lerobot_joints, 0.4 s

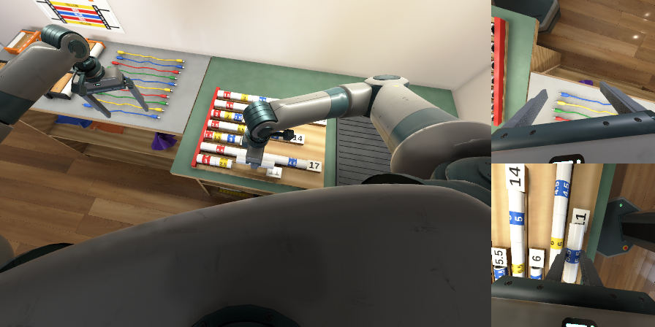R joints 55 32 -89 131 56 -96 30, 373 -104 886, 0 -1 -100, -92 40 0, 32. L joints 62 44 -66 88 70 -92 39, 649 330 946, 0 0 -100, 0 100 0, 128. Torso joints 832. Base. Head -12 68. Camera 113 -11 1532, 37 -8 -93, -21 -98 0
{"right_j1.pos": 54.9, "right_j2.pos": 32.3, "right_j3.pos": -88.8, "right_j4.pos": 131.2, "right_j5.pos": 55.8, "right_j6.pos": -96.2, "right_j7.pos": 30.1, "right_grip.pos": 25, "left_j1.pos": 61.9, "left_j2.pos": 44.5, "left_j3.pos": -66.3, "left_j4.pos": 88.3, "left_j5.pos": 70.2, "left_j6.pos": -92.3, "left_j7.pos": 39.4, "left_grip.pos": 100, "t1.pos": 832.1, "forward.pos": 0.0, "left.pos": 0.0, "turn_left.pos": 0.0, "pan.pos": -12.0, "tilt.pos": 67.6}

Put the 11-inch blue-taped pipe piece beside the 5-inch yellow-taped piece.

{"right_j1.pos": 54.2, "right_j2.pos": 29.2, "right_j3.pos": -89.3, "right_j4.pos": 129.5, "right_j5.pos": 54.8, "right_j6.pos": -96.5, "right_j7.pos": 31.3, "right_grip.pos": 17, "left_j1.pos": 61.9, "left_j2.pos": 44.5, "left_j3.pos": -66.3, "left_j4.pos": 88.4, "left_j5.pos": 70.3, "left_j6.pos": -92.3, "left_j7.pos": 39.3, "left_grip.pos": 100, "t1.pos": 832.1, "forward.pos": 0.0, "left.pos": 0.0, "turn_left.pos": 0.0, "pan.pos": -11.9, "tilt.pos": 67.6}
